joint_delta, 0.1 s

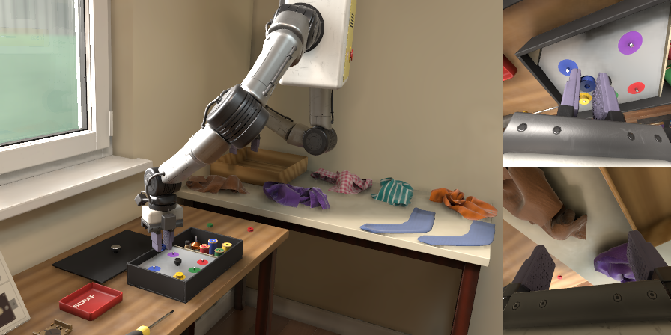R joints -12 -5 18 123 0 -110 20, 291 -312 197, 0 1 -100, -62 -78 -1, 94. L joints 10 63 -56 97 50 -55 -6, 312 423 96, 0 0 -100, -67 -74 0, 19. Torso joints 621. Base. Camera -171 1535 638, 22 -94 -26, -97 -24 6

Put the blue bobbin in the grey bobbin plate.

L505496500440533531443481 B500500500
